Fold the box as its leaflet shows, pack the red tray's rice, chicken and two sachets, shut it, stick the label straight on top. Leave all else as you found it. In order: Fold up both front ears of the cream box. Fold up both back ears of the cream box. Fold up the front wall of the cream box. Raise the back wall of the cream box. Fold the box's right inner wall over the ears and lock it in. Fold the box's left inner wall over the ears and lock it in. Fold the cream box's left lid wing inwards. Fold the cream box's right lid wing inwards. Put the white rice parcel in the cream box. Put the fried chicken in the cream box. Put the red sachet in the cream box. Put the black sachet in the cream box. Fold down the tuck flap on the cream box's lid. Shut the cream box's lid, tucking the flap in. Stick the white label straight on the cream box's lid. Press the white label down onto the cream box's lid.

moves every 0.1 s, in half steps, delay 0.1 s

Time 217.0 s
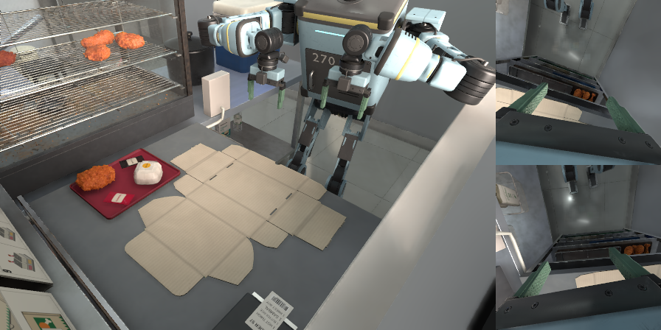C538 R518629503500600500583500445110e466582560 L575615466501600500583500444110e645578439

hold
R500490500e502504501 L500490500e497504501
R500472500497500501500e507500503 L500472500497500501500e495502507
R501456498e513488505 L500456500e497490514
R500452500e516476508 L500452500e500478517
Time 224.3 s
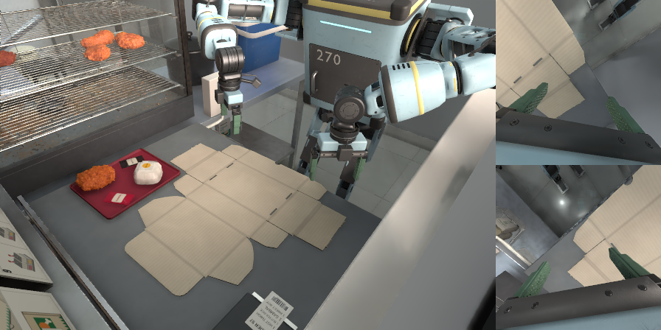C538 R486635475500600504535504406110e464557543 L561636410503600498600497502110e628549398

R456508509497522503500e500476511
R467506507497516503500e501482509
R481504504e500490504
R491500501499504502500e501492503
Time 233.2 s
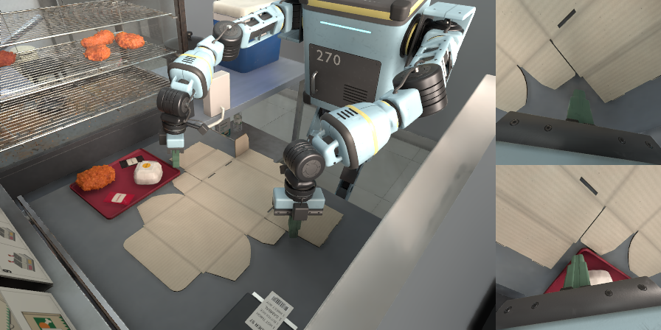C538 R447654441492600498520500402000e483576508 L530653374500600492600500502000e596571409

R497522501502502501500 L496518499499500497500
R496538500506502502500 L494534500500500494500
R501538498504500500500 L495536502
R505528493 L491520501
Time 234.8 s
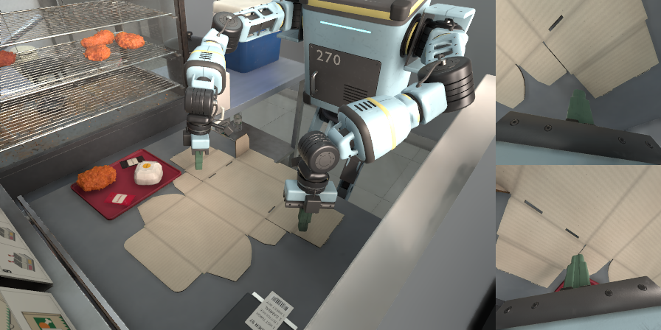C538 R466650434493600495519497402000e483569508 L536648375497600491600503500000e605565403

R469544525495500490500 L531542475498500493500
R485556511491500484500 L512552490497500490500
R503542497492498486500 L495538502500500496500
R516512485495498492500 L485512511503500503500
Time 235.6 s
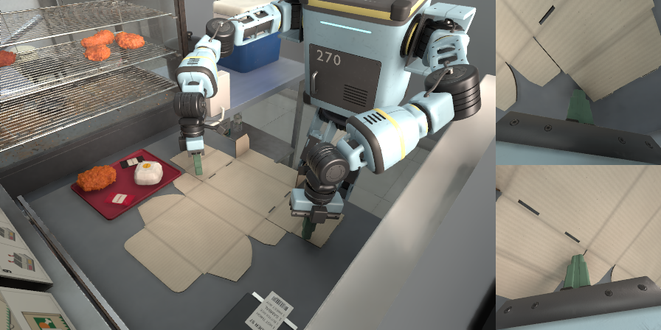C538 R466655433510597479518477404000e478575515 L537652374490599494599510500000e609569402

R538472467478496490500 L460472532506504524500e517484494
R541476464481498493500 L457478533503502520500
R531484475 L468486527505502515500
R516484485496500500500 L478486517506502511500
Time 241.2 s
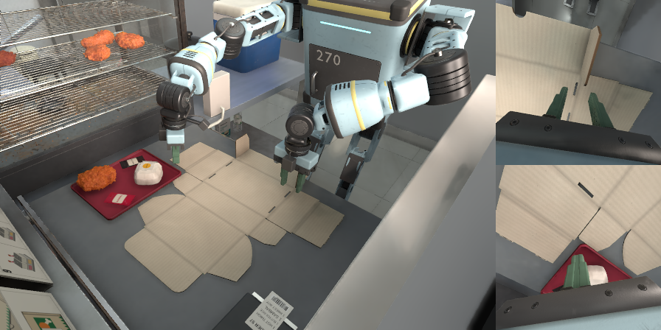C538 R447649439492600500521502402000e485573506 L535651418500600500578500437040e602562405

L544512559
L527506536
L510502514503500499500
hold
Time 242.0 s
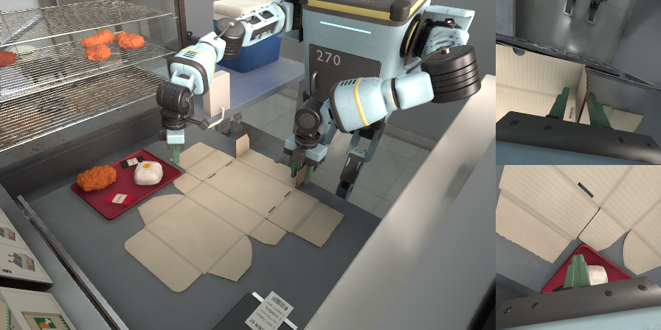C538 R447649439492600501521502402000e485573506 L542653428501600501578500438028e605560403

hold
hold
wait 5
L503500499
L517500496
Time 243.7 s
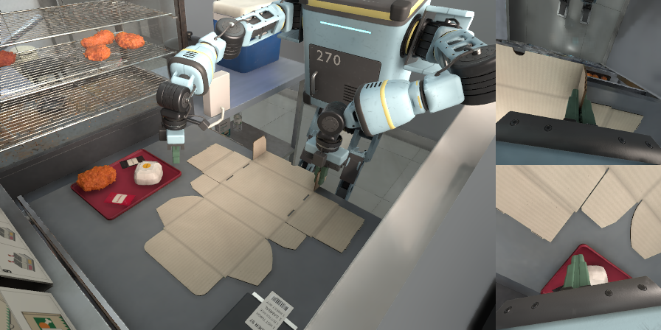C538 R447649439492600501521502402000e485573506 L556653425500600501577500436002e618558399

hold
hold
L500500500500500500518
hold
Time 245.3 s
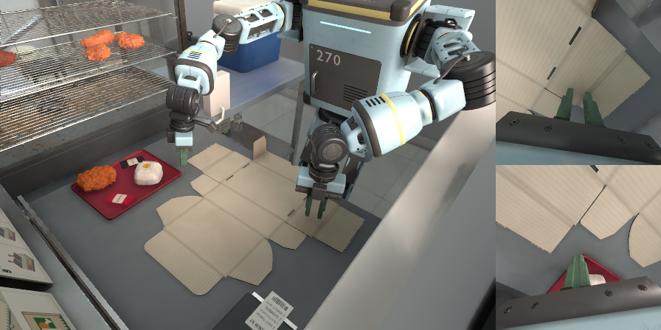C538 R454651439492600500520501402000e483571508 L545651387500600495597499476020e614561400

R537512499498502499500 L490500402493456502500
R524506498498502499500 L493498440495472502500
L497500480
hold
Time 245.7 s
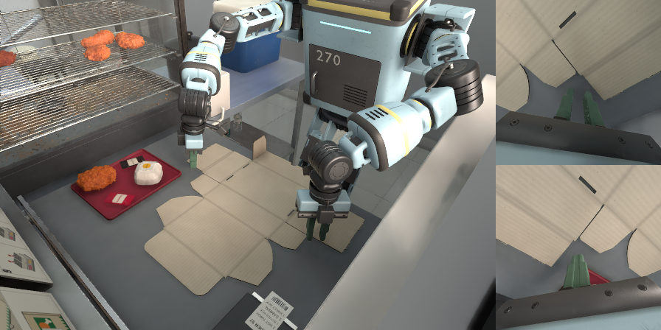C538 R460652439492600498518500402000e481570510 L543651370501600492600499501020e609566402

hold
L500500500
hold
R502508501502500501500 L498508499501500498480
R502520501504500500500 L498520499501500496500
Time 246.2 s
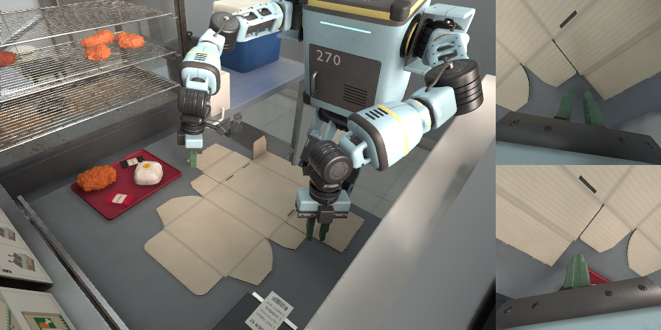C538 R460652439492600498518500402000e481570510 L543651371501600492600499501020e609566402

R503528499504500500500 L497530501500500496500
R501530498 L498530499
R501526498 L497528501
R503520499 L497520503
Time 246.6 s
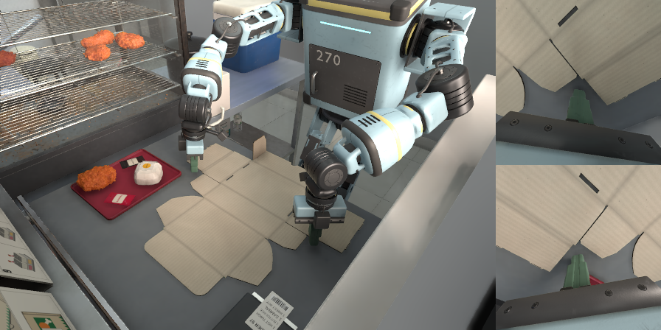C538 R461657439492600501518502402000e483574508 L542656371503600492600497501000e606570403

R510512491 L490512509e486502508
R518508486 L482506514
R522500483 L478498517
R515488489499500502500 L485486511499500502500
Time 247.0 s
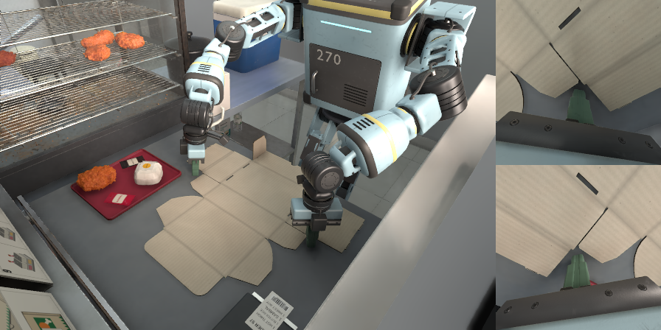C538 R462660438492600501518502402000e486576506 L540658372503600491600497501000e603571405

R510472491496500500500 L492472505499500504500
R515458489493498497500 L488458508501500509500
R520458486493498495500 L484456515503500510500
R524462483493498495500 L478460519505500508500
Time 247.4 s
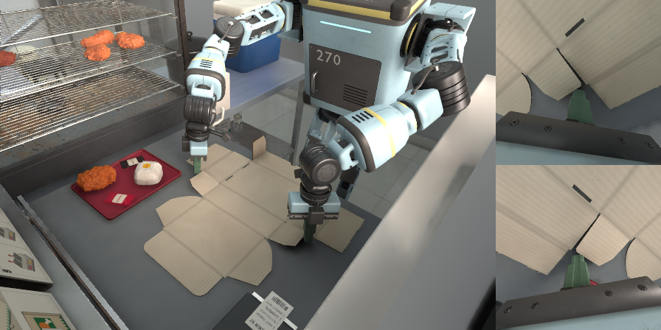C538 R464655436491600499518501402000e484572507 L539654373501600490600499501000e604567404

R512478492493500495500 L490478509504502506500
R487504512495500496500 L515504489
R472532523497500492500 L528530477500500500500
R476550517492498486500 L522546481497498492500
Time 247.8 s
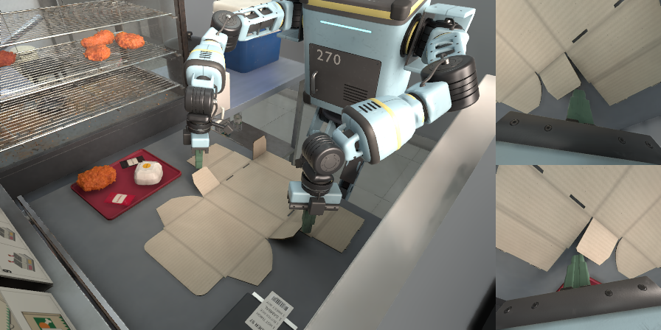C538 R465651436493600496518497402000e481569509 L538649374497600492600503500000e607565403

R494548504490498486500 L506546496
R510526491494500489500 L488526508503500499500
R520494482490500492500e497496503 L482496513505502510500
R524474481482498487500e481484523 L484472515506502519500
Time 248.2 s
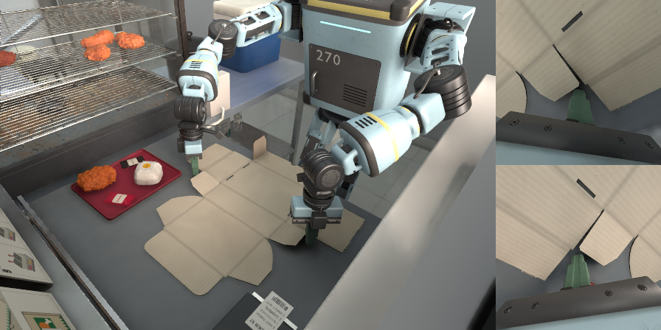C538 R462659437502600490518490402000e480576512 L540657372501600492600499501000e605570404

R527464480474496484500 L478460519506502524500
R534462472470496482500 L466458528509504527500
R543470465473496486500 L459468534509504527500
R554480459478496490500 L453478540506504524500e510488495
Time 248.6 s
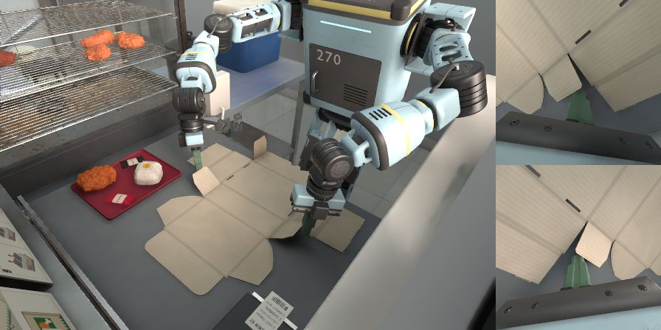C538 R466652433512596474518472406000e475573518 L536650375485599496599515500000e612566401

R539478466486498497500 L458480531504502519500
R522480481494498500500 L472484522504502512500
R518490486 L478494519507502509500
R528502477 L469506525508504512500
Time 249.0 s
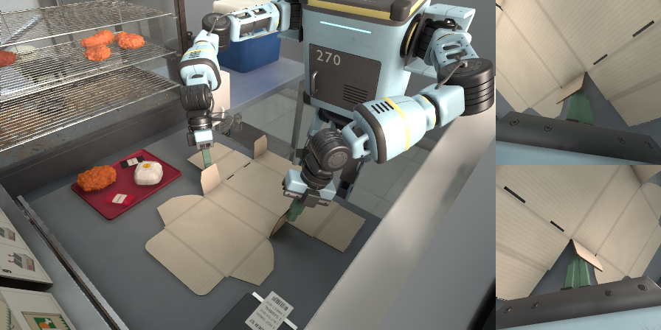C538 R475648427516592465518462409000e475572519 L528646382472596500596528499000e614565400

R537514469501500503500 L463516531
R538522467507502509500 L463524531500500500500
R533530474508504512500 L466532528496498494500
R527538480509504510500 L472538522495498492500
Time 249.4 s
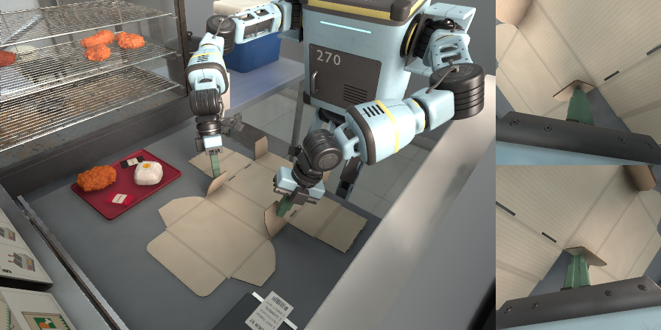C538 R482650421514593466519464409000e479573512 L521648388467594504595533499000e609568402

R518544486 L482540514496498494500
R510540491503500503500 L488540508
R504530495 L497530503498500499500
L499516502
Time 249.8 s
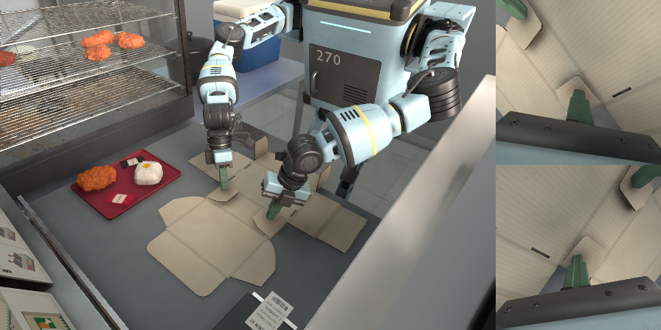C538 R486658418509595470519469407000e486577505 L516656392471596501596529499000e602572405

R501516498
L499516502
hold
hold
R501492498503494503500 L497492501498506495500
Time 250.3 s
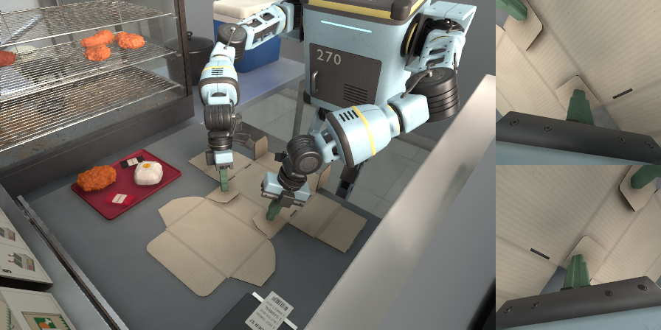C538 R486658418508595470519469407000e487577505 L516656392471596500596529499000e601573406

R499450497508486514500 L498452499491516490500
R497408497511478521500 L496408499485522488500
R499384497510476523500e509416486 L499386497482524487500e492420505
R501416503510482519500 L501418503485518488500e490440509
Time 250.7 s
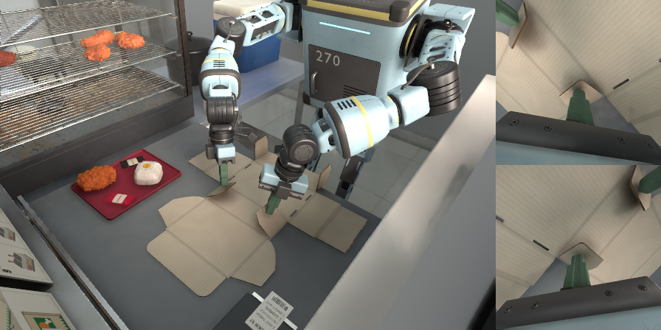C538 R486648417502597475530476408000e486570504 L516647391476597497597523488000e601566405

R500462500505492508500 L500462500494508493500
hold
R498502499
R500498500
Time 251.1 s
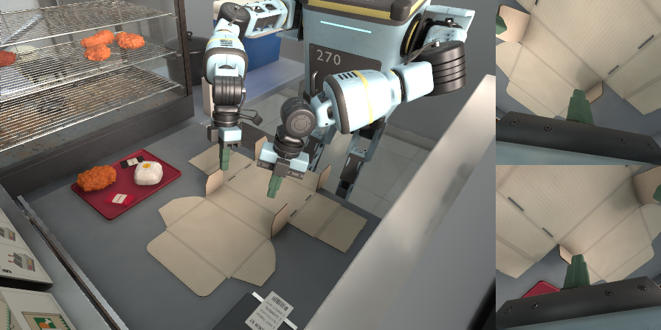C538 R486637417496598480540483410000e488562502 L516636391481598492596517479000e599558406

hold
hold
hold
R500502500 L500502500
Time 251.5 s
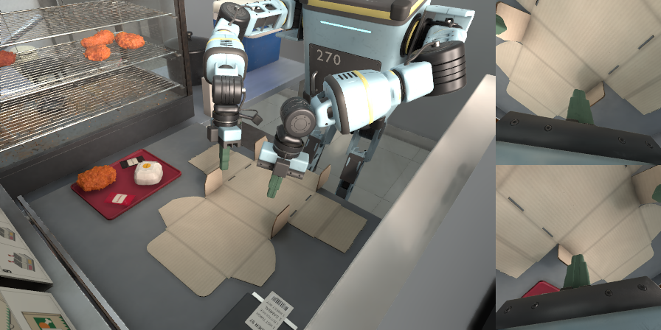C538 R486637417496598479539482410000e488561502 L516636391481598492596517479000e599558406

hold
hold
hold
R528498521496520499540 L500502500500500500540
R558492546494540498540 L500502500500500500540
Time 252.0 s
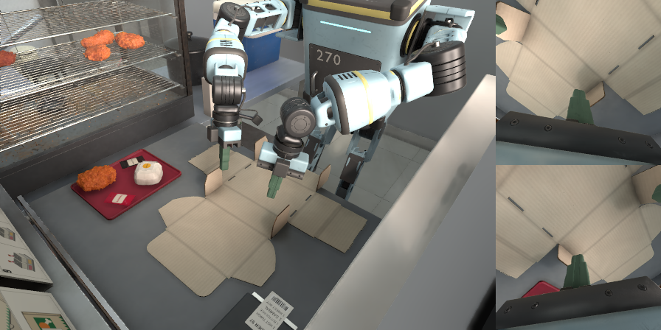C538 R486637417497598479539482410000e488561502 L516636391481598492596517479000e599558406

R573488560493550497540 L501500503500500500540
R575490563491554495540 L501500503500500500540
R576492565491556495540 L499504502503488499540
R577490568491556495540 L498512506506468496540
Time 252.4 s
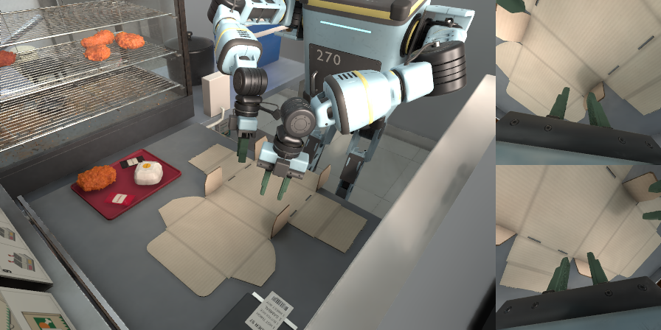C538 R500635428491597476507477403041e483550509 L516636392481598492596517479041e599558406

R578492570493556495537 L498516510509454493535
R578494575493558495500e504484501 L498516510510448491500
R569516571491554495500 L498516510510446491500
R550552560491544495500 L498516510510446491500
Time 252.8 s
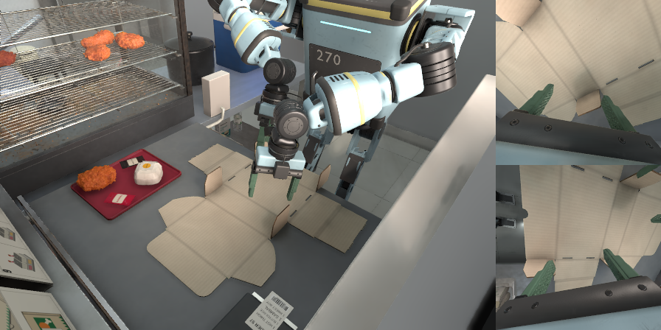C538 R516633444483596476467472410092e484542510 L516638393488599493599513509090e595560409

R535580550491532495500 L499516508509448493500
R524596543491526496500 L499520508509448493500
R518578532493520497500 L499524508509450493500
R510538514 L499530508507452492500
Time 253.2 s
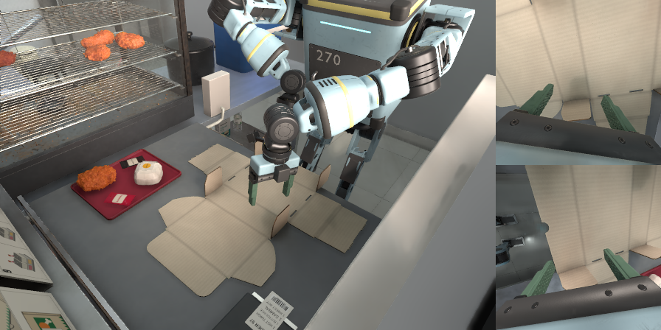C538 R525647455480594474444467424092e484552507 L516642395497600497588504548090e589563412

L500542506504456495500
L499558504503462499500
L499554502500474500500
L499528502
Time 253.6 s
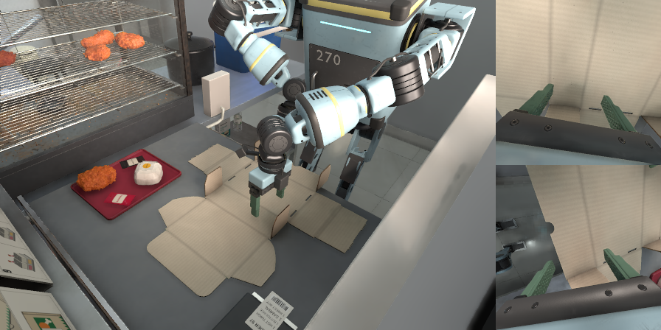C538 R526652457479594474441466427092e484556506 L515651397501600501568499574090e585570416

L500506500
L501500498500500500500
hold
L500500500
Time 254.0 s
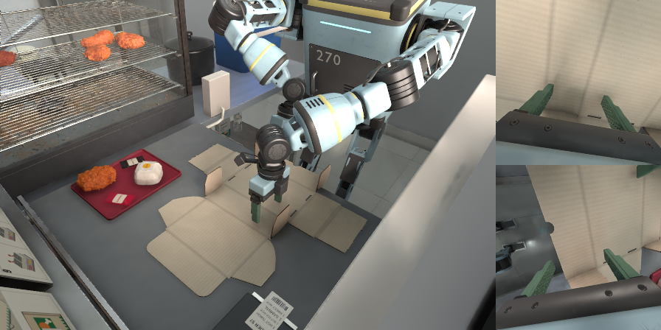C538 R526652457479594474441467427092e484556506 L515655397501600500564499577090e584573417

hold
hold
R498500499
hold
hold
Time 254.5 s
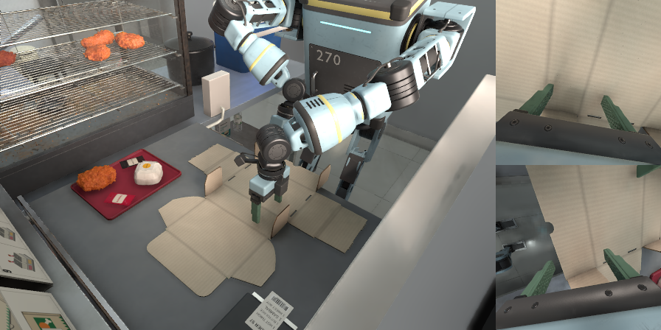C538 R526652457479594474441467427092e484556506 L515655397501600501564499577090e584573417

hold
R494524493 L501516498
R488544487e505526491 L503532499
R486532486 L502536501
R487498484 L501524498
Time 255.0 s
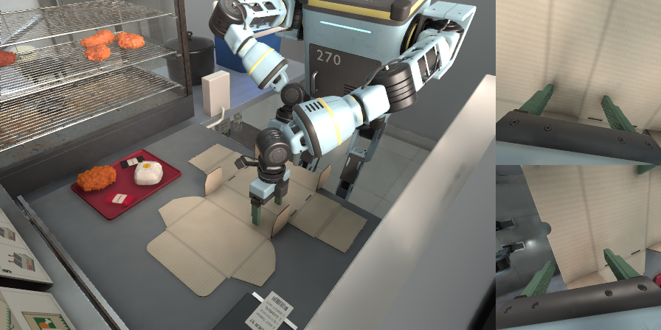C538 R525657456479594474440467427092e485559506 L516658397501600501564499577090e584575418

R490472488 L501526498
R487456484
R478448472500500500500
R472448461503502497500
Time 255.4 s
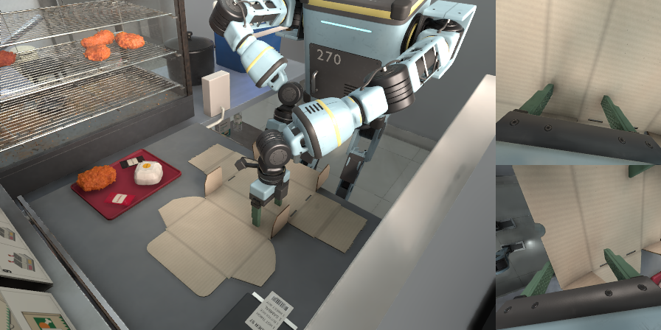C538 R523653454480595474441467426093e484556507 L516658397501600501564499577090e583576419

R464458450507502492500
R458478448513502488500
R455510449521500484500
R460538453524500481500
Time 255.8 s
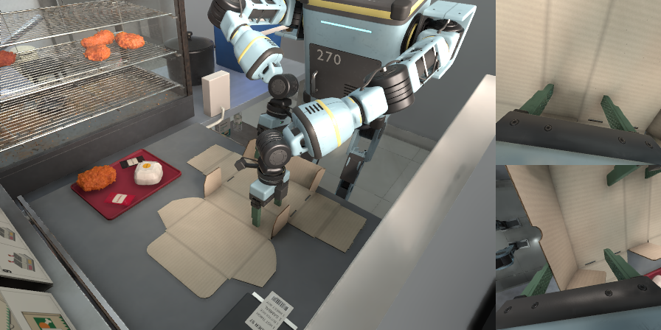C538 R517645446485597481439476425093e483553508 L515658397501600501563499577090e583576419

R472558466522500481500
R483562478516500485500
R491554490510500491500
R495540496 L500524500
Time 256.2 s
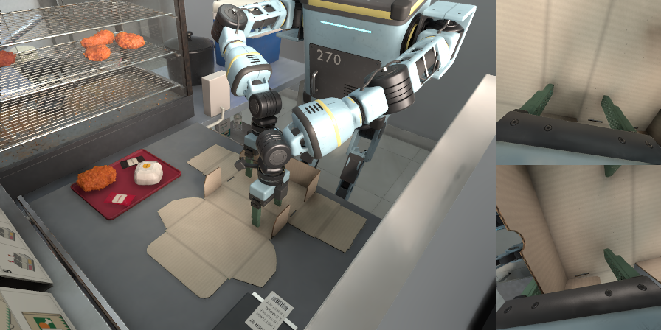C538 R512656440499600497437497422093e486565504 L515658397501600501563499577090e583576419

R497526497 L501504498
R499528497 L500484489
R499528497503500499500 L500478460
L506482434
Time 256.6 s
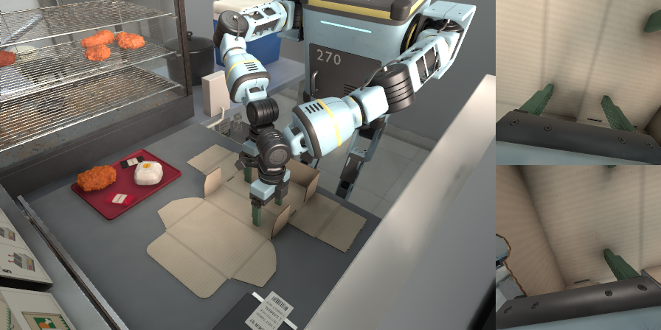C538 R511659440499600498437498422092e487568504 L516657396501600501564498577090e584575418

L528498433
L543500448
L539494476503500499500
L524484505505500498500e527466474
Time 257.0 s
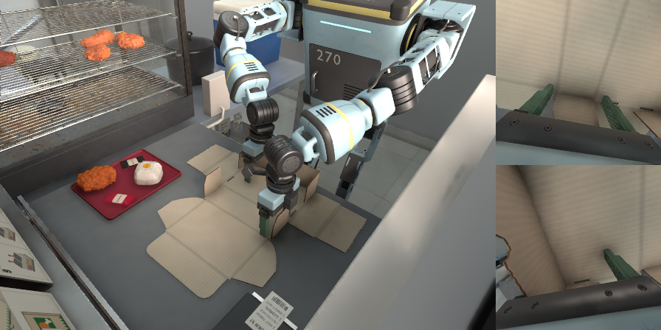C538 R511659440499600499437498422092e487568504 L521655384501600501564499577090e586576416

L513470516503500497500
L513464518
L517464522
L522464528
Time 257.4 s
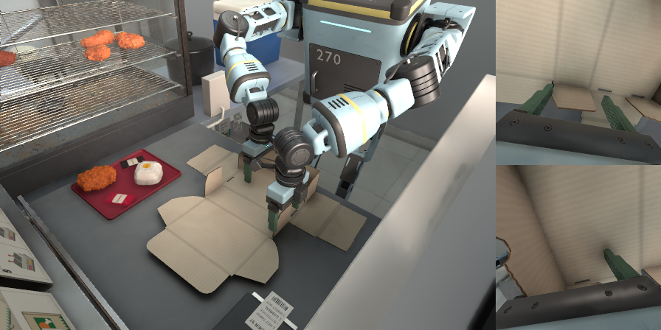C538 R511659440499600498437498422092e487568503 L525648386502600502564498577091e592567411

L524466533
L528472539
L531478542505500498500
L536486546
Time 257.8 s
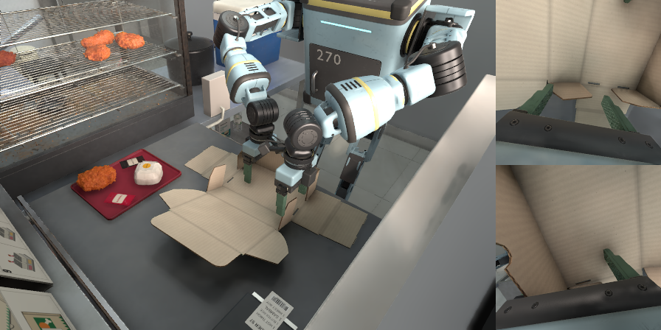C538 R511659439499600498437498422092e487568503 L531640392502600501564498577091e600558406

L538498551
L540508552
L540520552
L540530547e517494494
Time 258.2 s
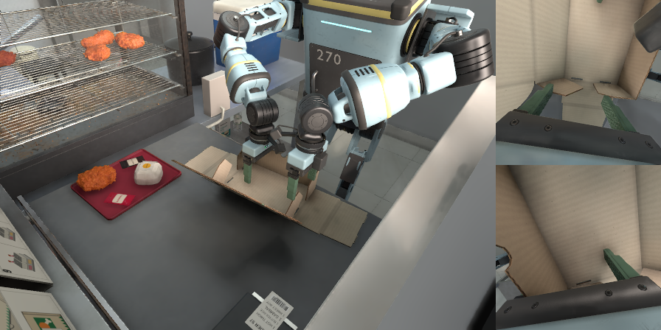C538 R511659439499600498437498422092e487568503 L538637401501600501564499577091e609551403

L527534532
L511532511
L503528499
hold
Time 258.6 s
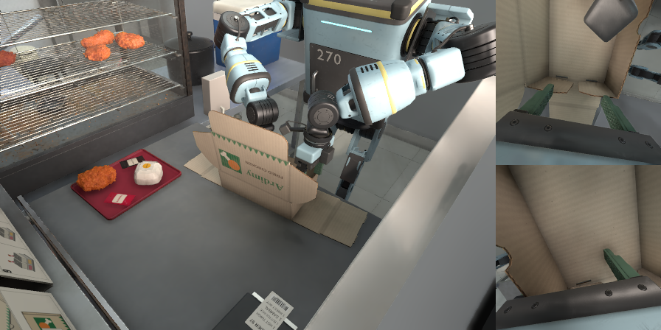C538 R511659439499600498437498422092e487569503 L543638408500600500564499577090e612549402

hold
hold
L504526501506494496500
L505526508506490496500
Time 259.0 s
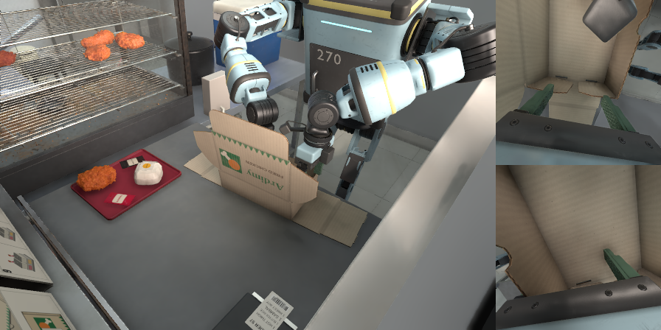C538 R511659439499600498437498422092e487569503 L543639409500600500563500577090e612549402

L506524513507488494500
L505520510507488494500
L503520510
L502518507505496498500
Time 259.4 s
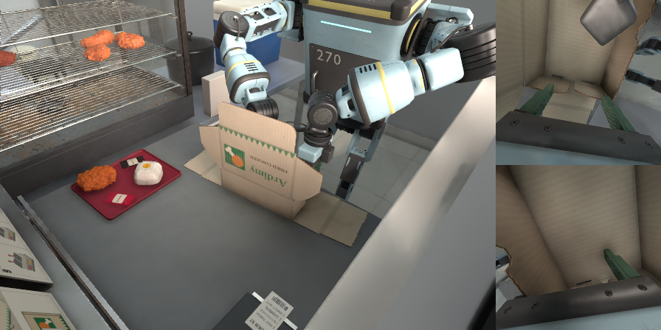C538 R511659439499600498437498422092e487568503 L544639411501600501557498582089e611549402

hold
hold
hold
hold
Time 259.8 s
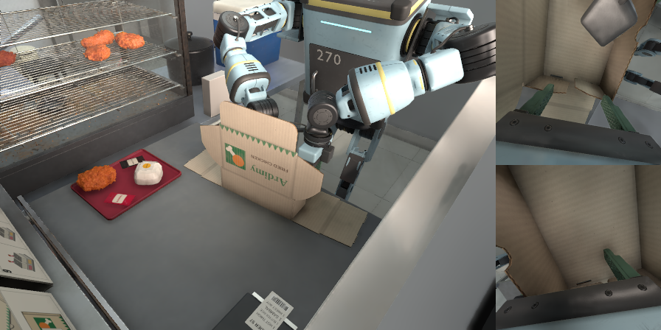C538 R511659439499600498437498422092e487568503 L544639411501600502557498582090e612549402

hold
hold
R482488519503500499497e484480515 L500520500503500497500
R466446534e465450536
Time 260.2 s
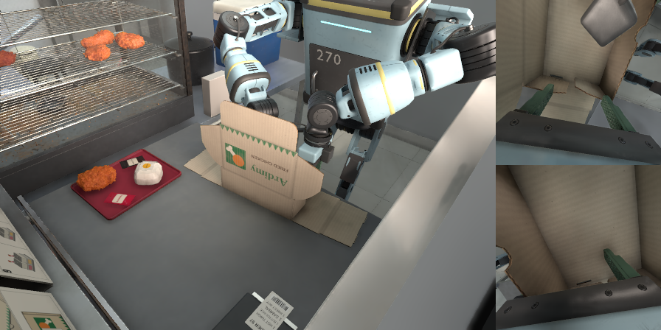C538 R511659439500600498437498422092e487568503 L544639411501600502556497583090e612549402

R466402528e465430542 L500520496
R476392519e475432538
R467412526502488501500
R444440541504476501500
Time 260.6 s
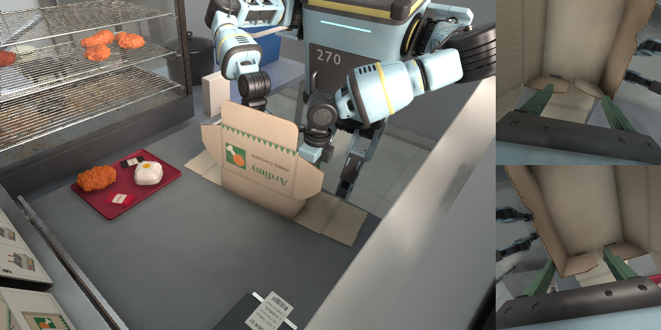C538 R504639446499600499438499422089e480556511 L544640411502600503556497583090e611549402

R418472557506466500500
R402498565506458500500
R395518567507454503500
R393528562507454503500e469512563
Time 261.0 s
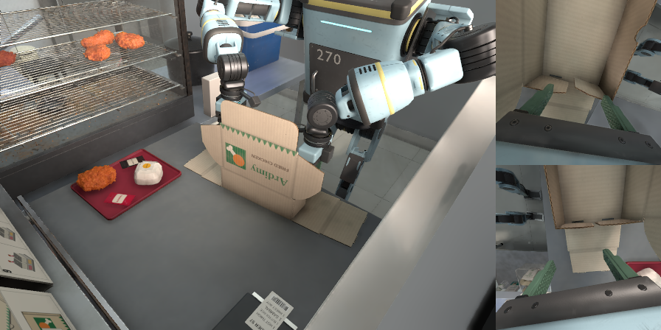C538 R487634458498600501461500408089e472551525 L544640411502600503556497582090e611549402

R392532559507454503500e474514557
R391534555506454502500e478518552
R395540552506454502500
R404548543506458502500
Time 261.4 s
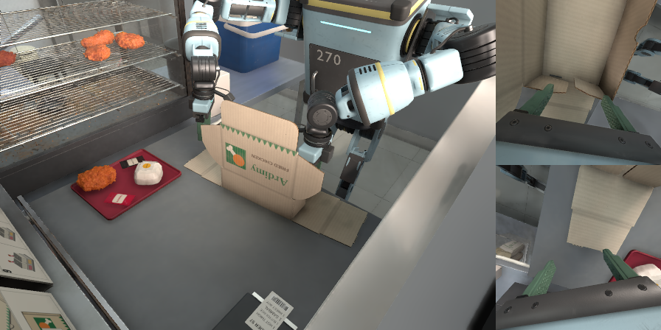C538 R464640471496600504494504400089e466555538 L544640411502600503556497582090e611549402

R441566527506472502500
R477572510
R496550500
R499520497
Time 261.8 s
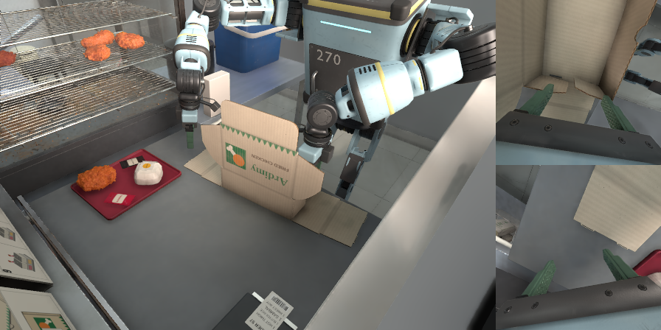C538 R454653477494600506511507401089e464562542 L544640411502600503556497582090e611549402

hold
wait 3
R500504496
R498504493
R498504495
